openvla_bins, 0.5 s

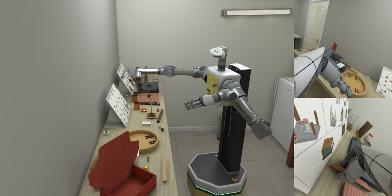R -98 -73 2690, 2 93 37, 5 -37 93, 16, tips 15 28 134, 16 73 135, 7 47 81, -11 44 71. L 289 40 1613, -77 35 53, 55 -4 83, 104, tips 9 10 133, 25 -112 135, 6 -113 135, -11 -113 131. Base. Camera 948, -2 -93 -37

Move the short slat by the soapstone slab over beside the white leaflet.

128 130 129 128 128 128 24 129 133 128 128 125 128 128 128 128 128 128 128 128 128 128 128 128 128 255 128 128 128 128 128 128 128 128 128 128 128 128 128 128 128
